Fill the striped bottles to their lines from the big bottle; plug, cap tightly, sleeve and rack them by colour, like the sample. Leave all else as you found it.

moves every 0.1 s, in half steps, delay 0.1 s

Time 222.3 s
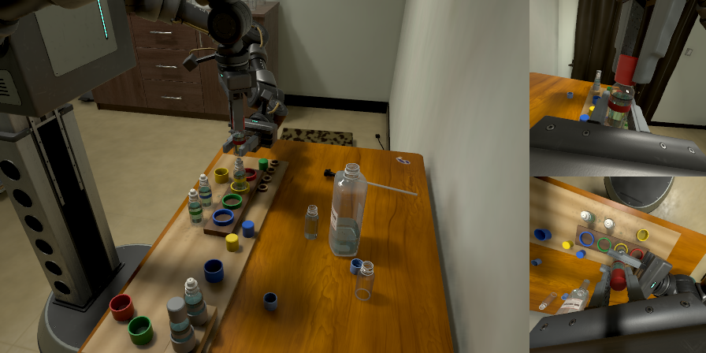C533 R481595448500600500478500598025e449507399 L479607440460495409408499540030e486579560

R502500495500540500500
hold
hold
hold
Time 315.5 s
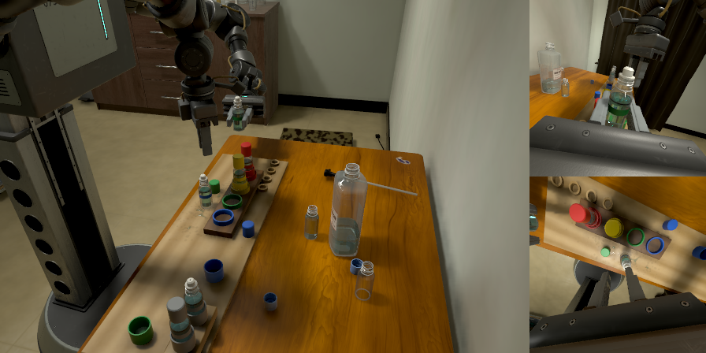C533 R462612445500600500534500406027e448506397 L479607476485500401401500515028e470573598

R490538478
R495522493
hold
R500502500
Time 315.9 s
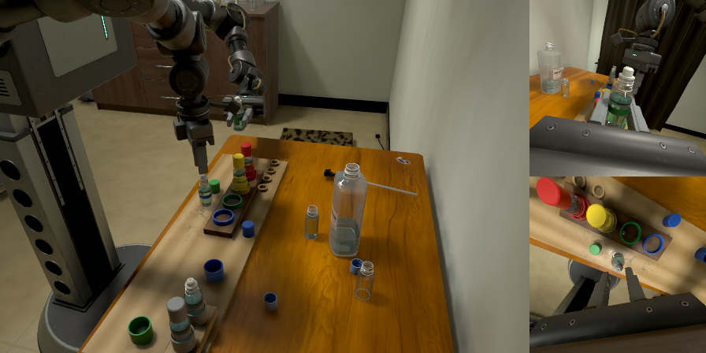C533 R460619441500600501537500407027e449512393 L479607476485500401401500515028e470573598

hold
R499500498500498500500
hold
hold
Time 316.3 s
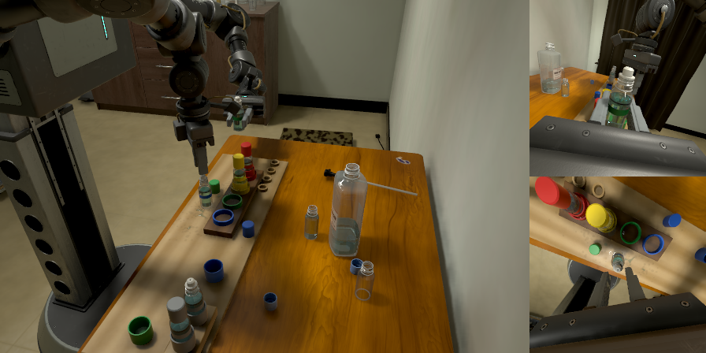C533 R460619441500600500538500407027e449512393 L479607476485500401401500515028e470573598

hold
R500508500
R502516499
R502522499
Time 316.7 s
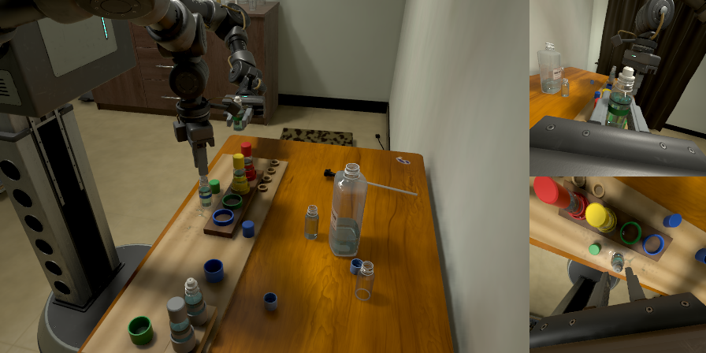C533 R460620441500600500538500408027e449513393 L479607476485500401401500515028e470573598

R501522502
R499518503
R500510500
hold
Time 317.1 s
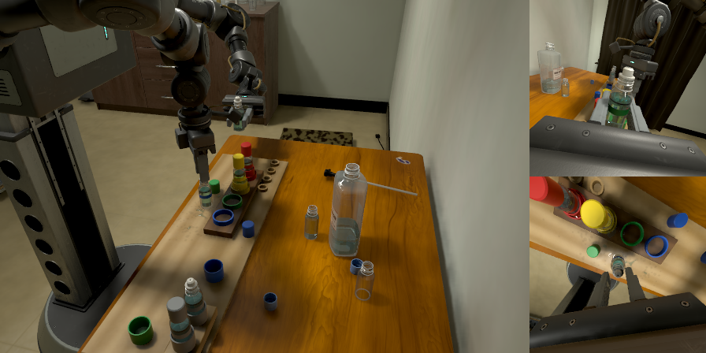C533 R460624441500600500538500407027e451516393 L479607476485500401401500515028e470573598

hold
R498500501500500500480
hold
hold
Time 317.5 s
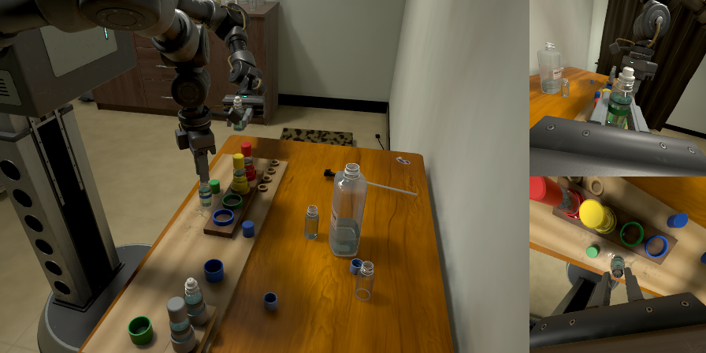C533 R460624441500600500538500407016e451517393 L479607476485500401401500515028e470573598

hold
R499502498
R499506498500500500496e501496508
R500512500498500501504e504502509
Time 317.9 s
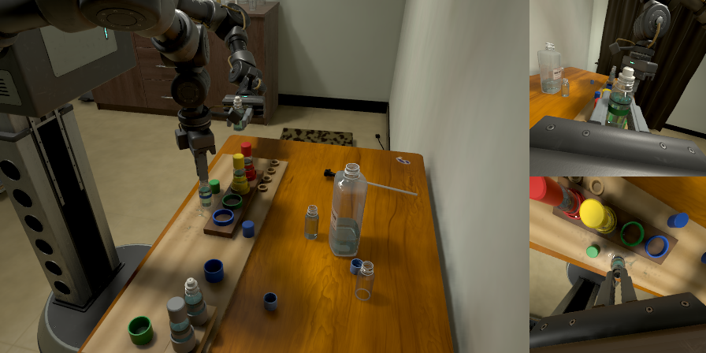C533 R460624441500600501538500407011e451517393 L479607476485500401401500515028e470573598

R500520500
R500526500
R499526498
R499528498
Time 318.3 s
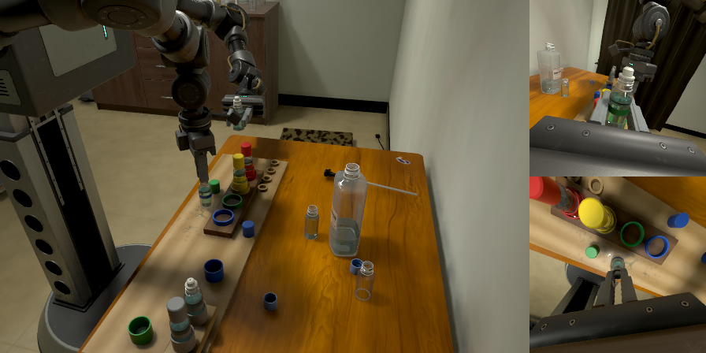C533 R460625441500600499538499408011e451517395 L479607476485500401401500515028e470573598

hold
hold
hold
R500520500
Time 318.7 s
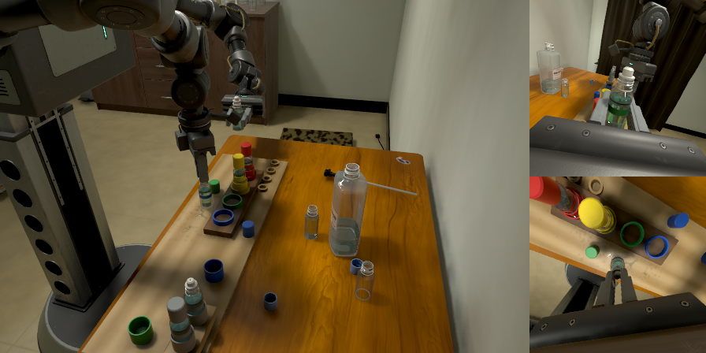C533 R460625441501600499538499408011e451517394 L478607476485500401401500515028e470573598

R500510500
R500504500
R500496500
R500492500
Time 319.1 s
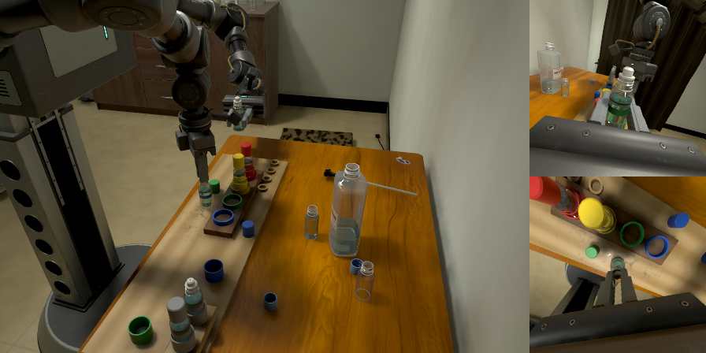C533 R460625441500600499538499408011e451517394 L479607476485500401401500515028e470573598

R500490500
R499492498
hold
hold
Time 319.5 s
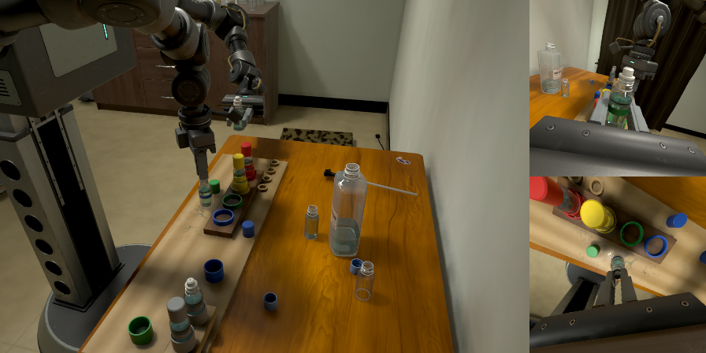C533 R460623441500600500538500407011e451516394 L479607476485500401401500515028e470573598

hold
hold
hold
R499504503
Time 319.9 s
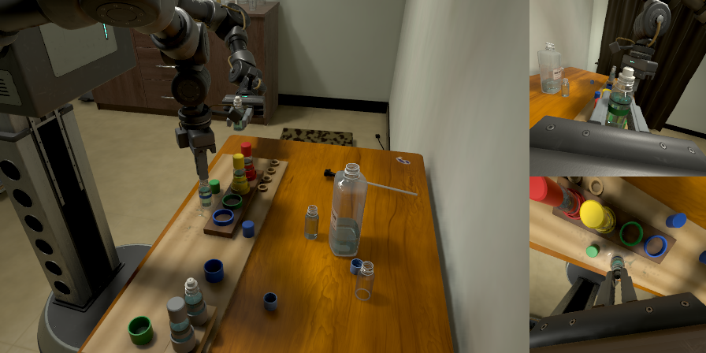C533 R460623441500600500538500407011e451515394 L479607476485500401401500515028e470573598

R499508503
R500508500
R500506500
hold
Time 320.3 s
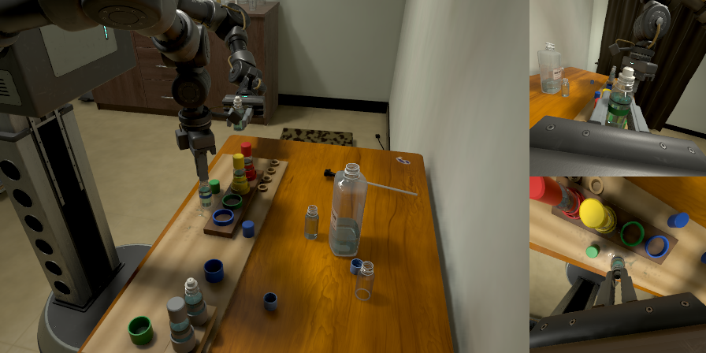C533 R460625441500600500538500408011e451516394 L479607476485500401401500515028e470573598

R500500500
hold
R500498500502500499516
hold
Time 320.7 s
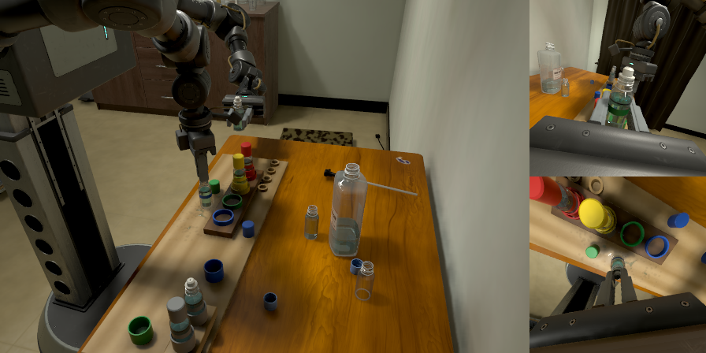C533 R460625441500600500538500407011e451517394 L479607476485500401401500515028e470573598

hold
hold
hold
R500494500
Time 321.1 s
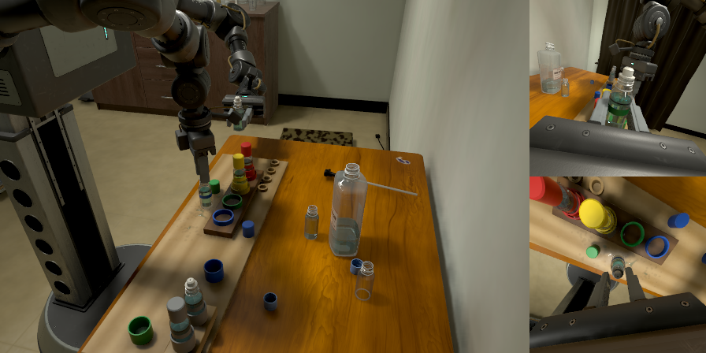C533 R460625441500600500538500407027e451517394 L479607476485500401401500515028e470573598

R499486498
R499474498
R498468501
R500472500
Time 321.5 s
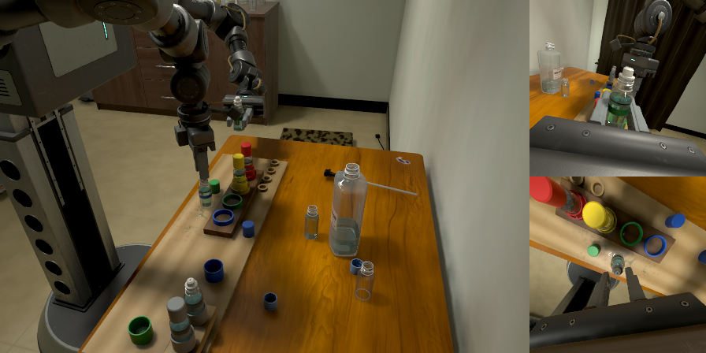C533 R460621441500600501538500408027e450514393 L479607476485500401401500515028e470573598

R500480500
hold
R500496500
hold
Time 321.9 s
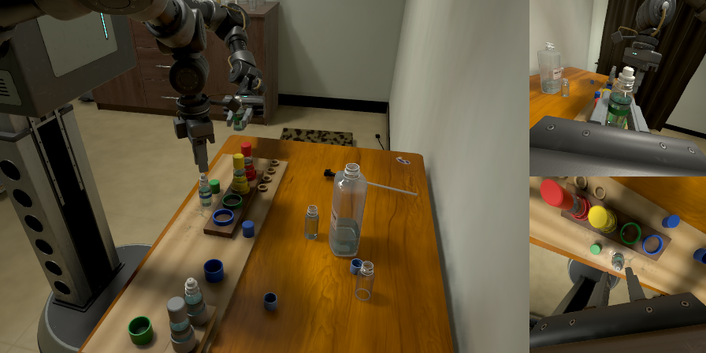C533 R460618441500600500538500407027e449511393 L479607476485500401401500515028e470573598

hold
hold
R503500514500500500514
R508502533
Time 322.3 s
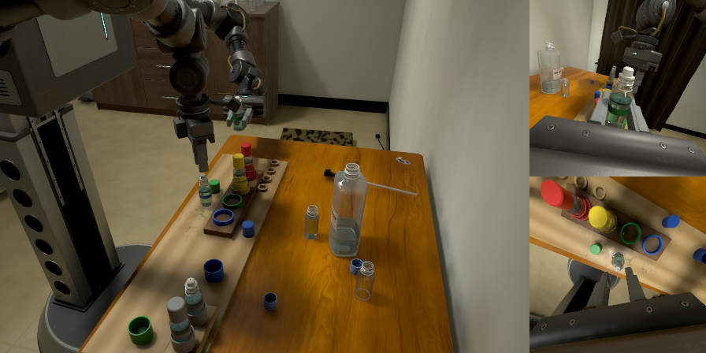C533 R460617441500600500538500407027e449511393 L479607476485500401401500515028e470573598

R515508556498498501500e516506560
R519520572500496500500e520516576
R517544562500494500500e521538562
R510564539500494500500e519556546
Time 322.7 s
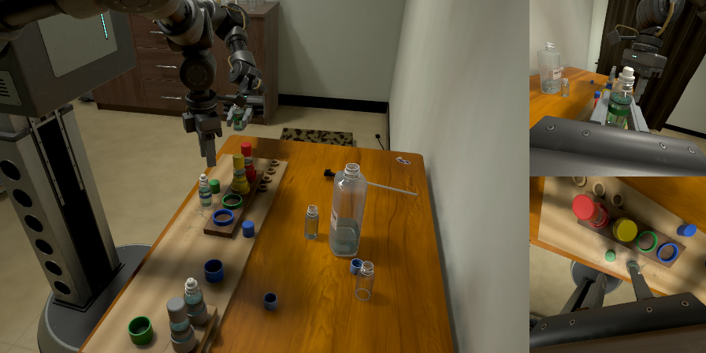C533 R463620453500600500540500408041e452513403 L479607476485500401401500515028e470573598

R504564516
R501548504
R500526500
hold
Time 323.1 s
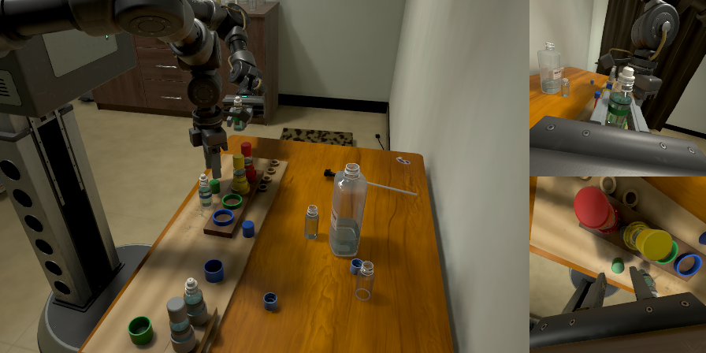C533 R464632456499600500542500409041e455522409 L479607476485500401401500515028e470573598

R500500500500498500500
hold
hold
hold
